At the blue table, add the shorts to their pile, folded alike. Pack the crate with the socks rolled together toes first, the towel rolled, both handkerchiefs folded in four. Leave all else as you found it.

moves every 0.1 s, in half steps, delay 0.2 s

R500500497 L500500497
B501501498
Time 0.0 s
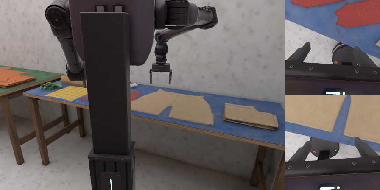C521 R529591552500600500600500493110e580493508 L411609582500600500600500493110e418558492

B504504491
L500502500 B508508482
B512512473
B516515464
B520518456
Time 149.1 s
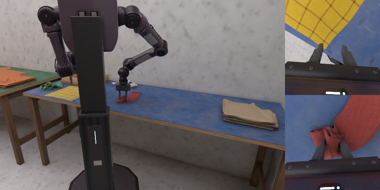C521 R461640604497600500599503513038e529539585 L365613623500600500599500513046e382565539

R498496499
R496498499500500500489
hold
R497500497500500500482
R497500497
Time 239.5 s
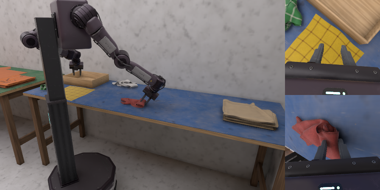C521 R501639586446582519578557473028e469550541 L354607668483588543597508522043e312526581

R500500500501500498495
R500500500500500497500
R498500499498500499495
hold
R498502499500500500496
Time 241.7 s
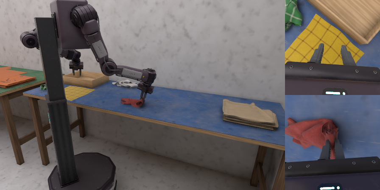C521 R499634587480598507592522467010e446562536 L354607668483588543597508522043e312526581

R489494504490500474500
R489494504492500472500
R487494503492500472500
R486496504492500472500
R486498504492498472500
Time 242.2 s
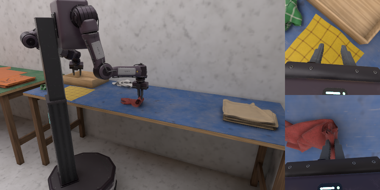C521 R496631588506600498594494467010e444564521 L354607668483588543597508522043e312526581

R485498506490498474500
R482498506490500474500
R482500506490500471500
R483500504490500471500
R481502505492500472500
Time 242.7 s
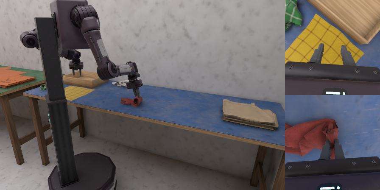C521 R491630590532594489589467469010e455560512 L354607668483588544597508522043e312526581

R481502505490500474500
R481504505489500473500
R479506506489500473500
R479508506490500474500
R479512506492498472500
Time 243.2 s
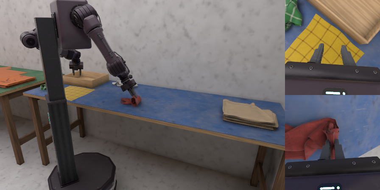C521 R486631591555581480577442473010e466555519 L354607668483588544597508522043e312526581

R479514506492498472500
R483512504492500478500
R487510503494500485500
R493506502496500492500
hold
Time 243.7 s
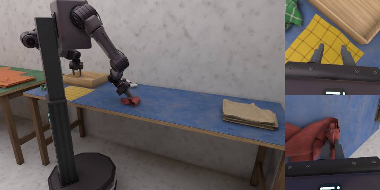C521 R482633593571566475562424478009e466554532 L354607668483588543597508522043e312526581

hold
hold
hold
R496504499498500496500
R494504501498500493500
R494504501498500493500
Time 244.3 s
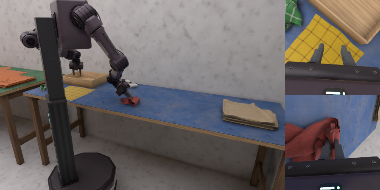C521 R481634593572564475561423479009e466554533 L354607668483588543597508522043e312526581

R494504501498500493500
R497504500
hold
hold
R501500498
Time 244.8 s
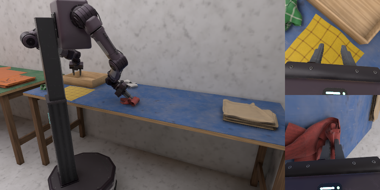C521 R480634593575560474557420480009e464554536 L354607668483588543597508522043e312526581

R501498498500500500505
R503498497
R503496497500500500512
R504496498
R501498498500500500511
hold
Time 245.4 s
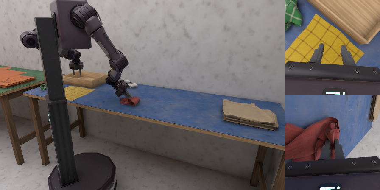C521 R481633593575560474557420480021e465554535 L354607668483588543597508522043e312526581

hold
R494500501
R490498502
R483492504
R479488506500500500503
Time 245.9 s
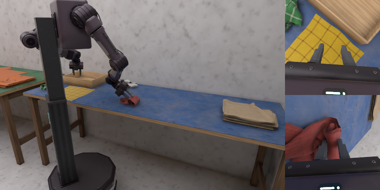C521 R480632593575560474557420480025e465554535 L354607668483588543597508522043e312526581

R476486507
R476484507502500501507
R479484506504500511500
R483484504508500522505
R485484503510500529500
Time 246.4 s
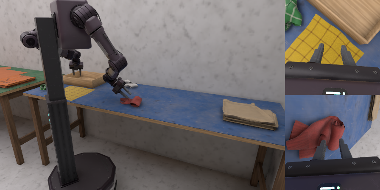C521 R474628595573563474560423479032e464555534 L354607668483588543597508522043e312526581

R485484503510500529505
R486484504511500530500
R488486505511500530505
R493488502511500530500
R496490499511500530504
